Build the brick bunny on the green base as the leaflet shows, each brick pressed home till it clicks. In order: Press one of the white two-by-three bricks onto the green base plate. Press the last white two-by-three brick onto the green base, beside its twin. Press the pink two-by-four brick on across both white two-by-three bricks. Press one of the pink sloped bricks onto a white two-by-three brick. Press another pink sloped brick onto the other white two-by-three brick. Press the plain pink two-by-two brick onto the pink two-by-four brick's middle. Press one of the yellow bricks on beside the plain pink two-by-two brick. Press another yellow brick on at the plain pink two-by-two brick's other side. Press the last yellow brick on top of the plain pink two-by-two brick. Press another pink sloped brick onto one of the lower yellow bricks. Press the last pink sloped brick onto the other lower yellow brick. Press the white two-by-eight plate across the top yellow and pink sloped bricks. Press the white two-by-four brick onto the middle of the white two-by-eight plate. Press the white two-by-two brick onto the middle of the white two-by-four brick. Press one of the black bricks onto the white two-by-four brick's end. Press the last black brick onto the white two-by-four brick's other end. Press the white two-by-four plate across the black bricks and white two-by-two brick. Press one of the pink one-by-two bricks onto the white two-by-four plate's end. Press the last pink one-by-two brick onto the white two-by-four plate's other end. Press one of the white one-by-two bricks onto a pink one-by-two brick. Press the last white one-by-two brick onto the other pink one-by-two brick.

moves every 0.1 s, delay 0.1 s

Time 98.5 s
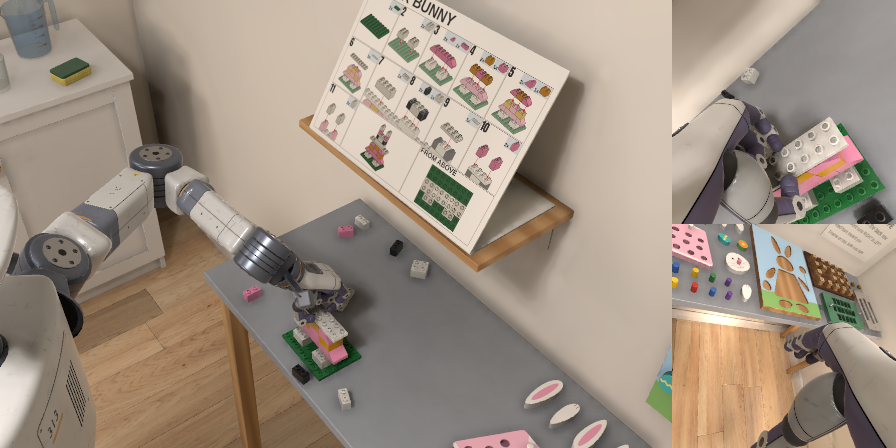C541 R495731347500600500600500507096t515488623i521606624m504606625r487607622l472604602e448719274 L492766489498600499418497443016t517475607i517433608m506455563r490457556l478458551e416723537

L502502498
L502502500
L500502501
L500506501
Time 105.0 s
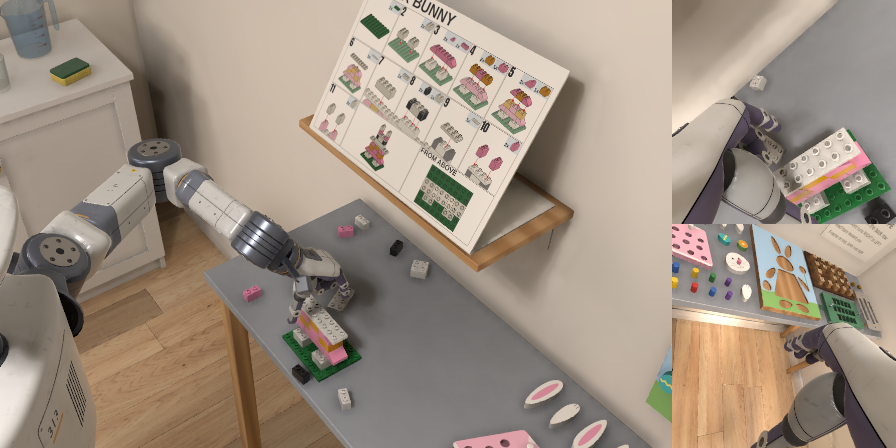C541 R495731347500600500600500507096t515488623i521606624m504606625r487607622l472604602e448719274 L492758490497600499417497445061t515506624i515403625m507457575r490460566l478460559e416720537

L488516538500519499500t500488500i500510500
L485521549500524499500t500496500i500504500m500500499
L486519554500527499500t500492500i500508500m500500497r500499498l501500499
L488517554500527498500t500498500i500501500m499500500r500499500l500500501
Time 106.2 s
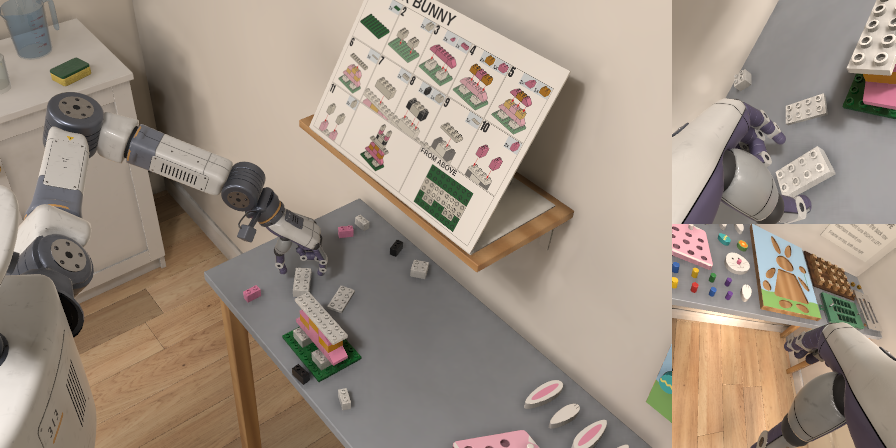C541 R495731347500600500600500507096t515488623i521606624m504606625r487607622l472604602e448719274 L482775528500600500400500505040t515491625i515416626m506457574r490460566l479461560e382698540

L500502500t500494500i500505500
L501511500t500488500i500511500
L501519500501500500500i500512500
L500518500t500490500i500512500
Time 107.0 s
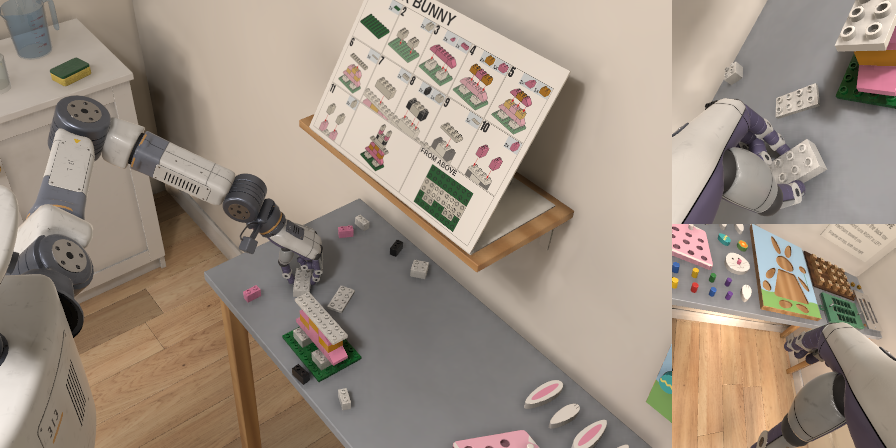C541 R495731347500600500600500507096t515488623i521606624m504606625r487607622l472604602e448719274 L482782529500600501400500505016t515476625i515433627m506457574r490460566l479461560e384700540

L500502500t502485495i503518493m500500497r500500497l500500497
Lt502479493i504525491l501500497
L500499500500499500500t502478493i503523492m500500497r500500497
L500488499500498500500t502476493i503523492m500500497r500500497l501499498
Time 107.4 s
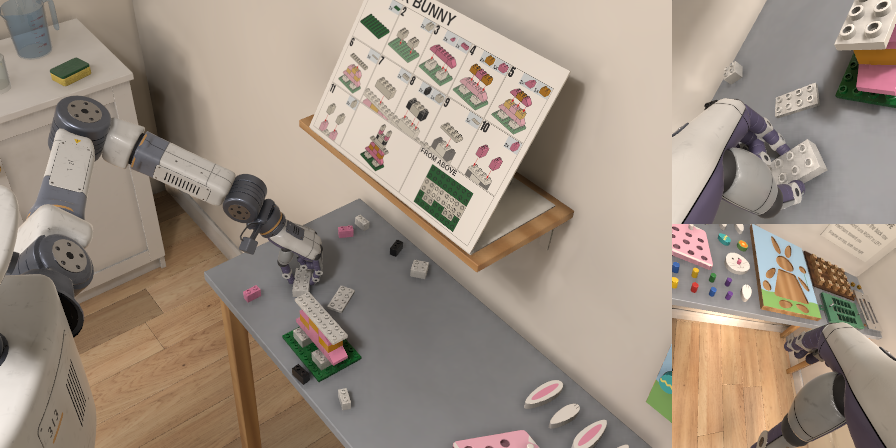C541 R495731347500600500600500507096t515488623i521606624m504606625r487607622l472604602e448719274 L482782529500600501400500505015t515476624i516435625m506456572r490460563l479460557e384700541

L501475498500495500500m500500497l500500498
L502462493500491500500m500500497r500500497l500500498e492495498
L504456486500487500500m500500497r500500497l500500498e493499499
L506457476500485500500
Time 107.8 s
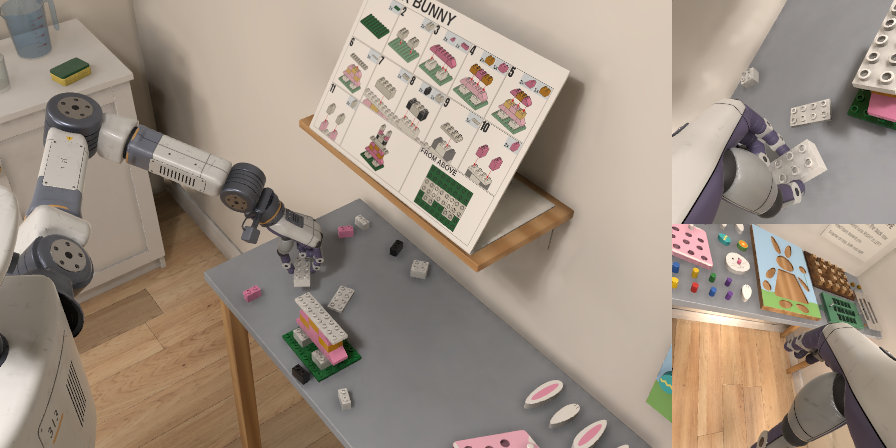C541 R495731347500600500600500507096t515488623i521606624m504606625r487607622l472604602e448719274 L483771527500600501400500496015t515475624i515435625m506456568r490460560l479460555e381698540

L508463467500483500500m500500497r500499497l500499498
L507471460499482501500
L507476455499481501500m500500497l500499498
L507483453500481500500m500499498r499499499
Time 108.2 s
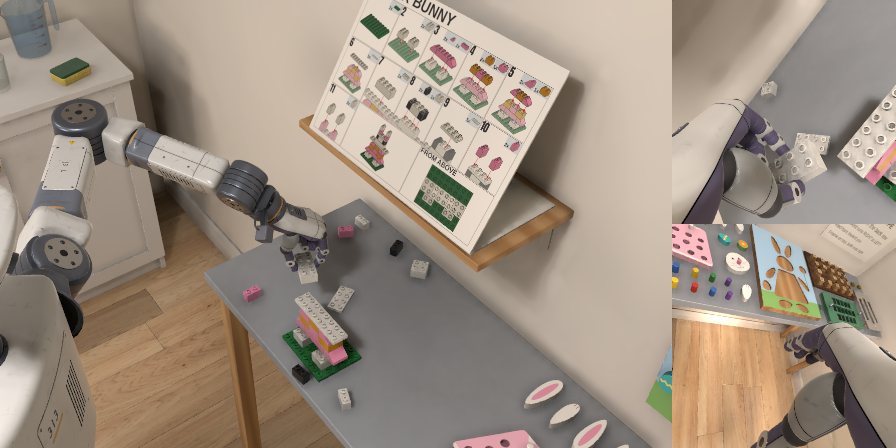C541 R495731347500600500600500507096t515488623i521606624m504606625r487607622l472604602e448719274 L486756512500600500404500471015t515475624i515435625m506456565r490459557l478459552e385702541

L509491452500481500500
L513499455500483500500
L515506461500486501500r500498499
L512510474500491501500
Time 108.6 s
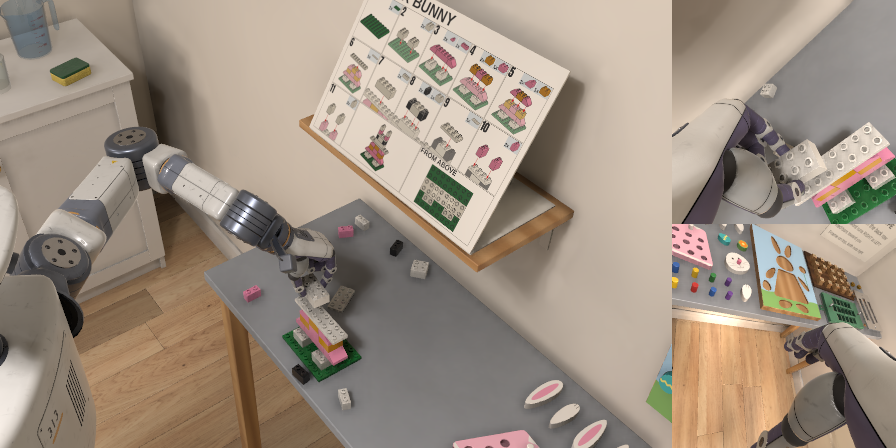C541 R495731347500600500600500507096t515488623i521606624m504606625r487607622l472604602e448719274 L491753493501600500415500448015t515475624i515435625m506455563r490458556l478459551e407716540

L506512487500495501500
L501508496
hold
hold
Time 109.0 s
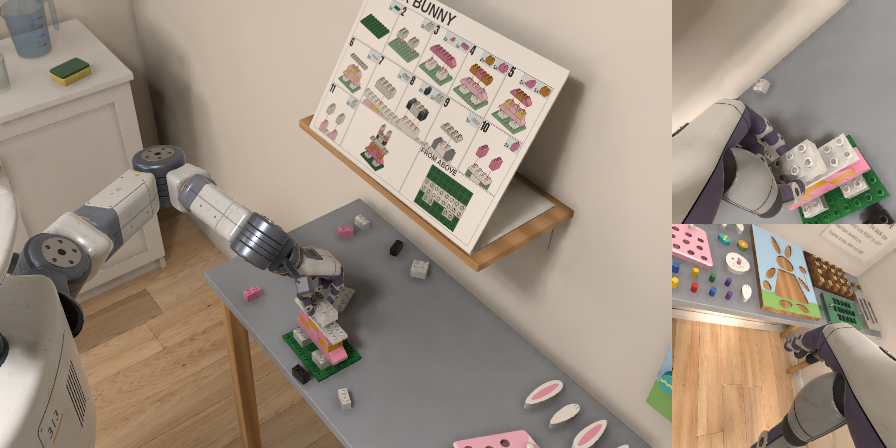C541 R495731347500600500600500507096t515488623i521606624m504606625r487607622l472604602e448719274 L493757488500600500418500442015t515475624i515435625m506455563r490457556l478459551e418723536

L500501500
hold
hold
L500502500
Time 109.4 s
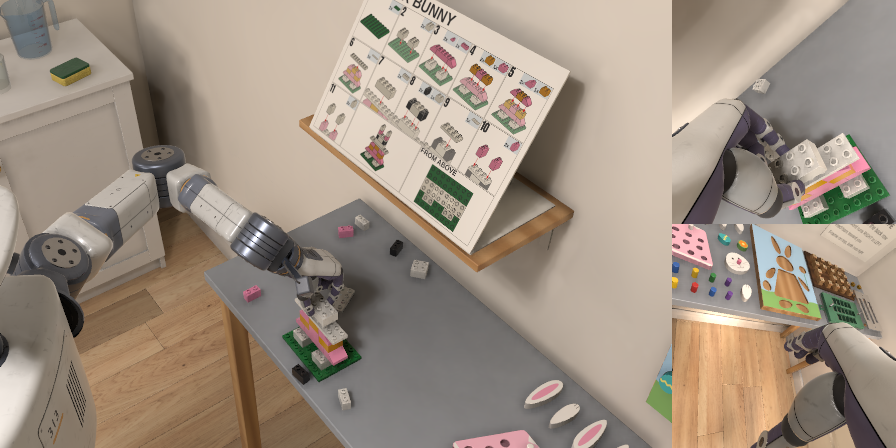C541 R495731347500600500600500507096t515488623i521606624m504606625r487607622l472604602e448719274 L493757488499600500418499442015t515475624i515435625m506455563r490457556l478459551e418723536

L500505500500501499500e497498501
L500506500e497498501
L500505501e498497501
L500503502e498498501
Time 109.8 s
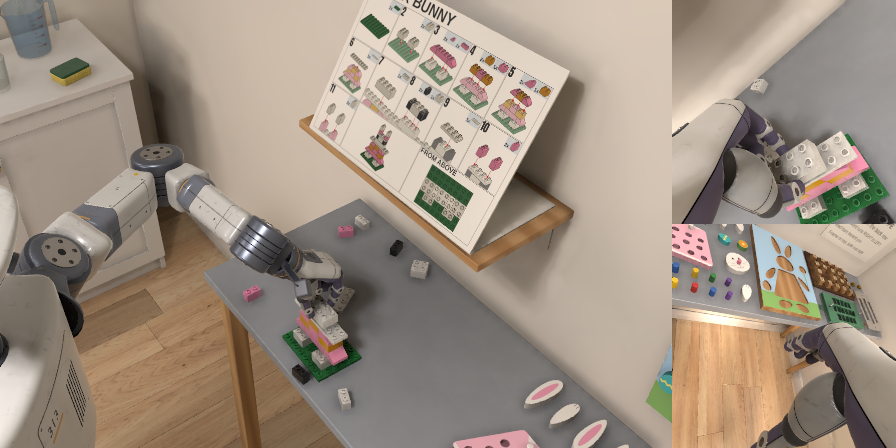C541 R495731347500600500600500507096t515488623i521606624m504606625r487607622l472604602e448719274 L493759488500600500418500443015t515475624i515435625m506455563r490457556l478459551e417722536

L500501503
L499501501
L498501498
L500501497
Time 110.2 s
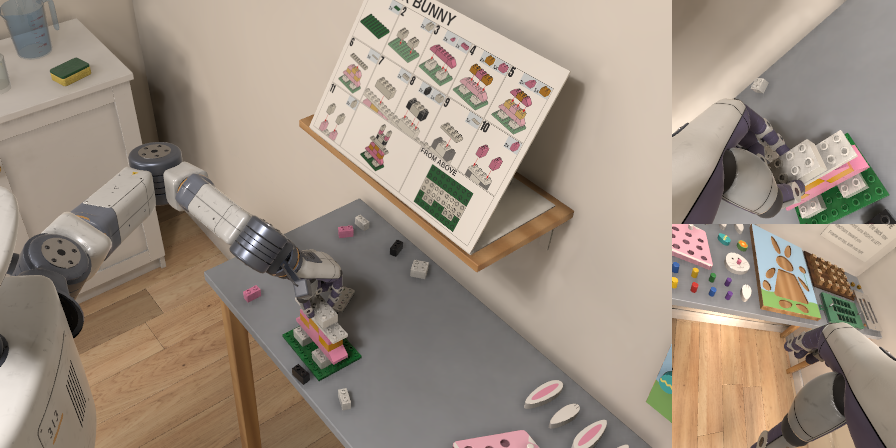C541 R495731347500600500600500507096t515488623i521606624m504606625r487607622l472604602e448719274 L493759489500600500418500443015t515475624i515435625m506455563r490457556l478459551e416722537

L503501498
L502501500
L500502502
L499508502
